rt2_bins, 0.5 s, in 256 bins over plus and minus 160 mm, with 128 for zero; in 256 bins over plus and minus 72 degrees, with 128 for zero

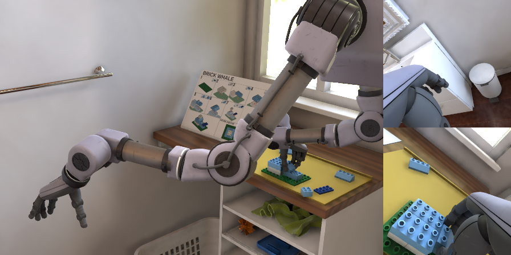R 239 -372 49, 0 0 -100, -41 -91 0, 25, tips 14 27 124, 22 67 124, 5 67 123, -12 43 56, -28 40 51. L 594 423 153, 0 0 -100, -100 0 0, 96, tips 15 12 123, 26 -105 124, 5 -106 125, -16 -106 122, -40 -102 103. Base. Camera -148 1189 758, 43 -84 -34, -89 -46 1

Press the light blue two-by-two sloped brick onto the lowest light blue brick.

0 131 126 139 128 128 128 180 124 101 138 129 141 131 128 141 132 128 128 128 128 128 128 128 128 128 128 128 128 0 128 128 128 128 128 128 128 128 128 128 128 128 128 128 128 128 128 128
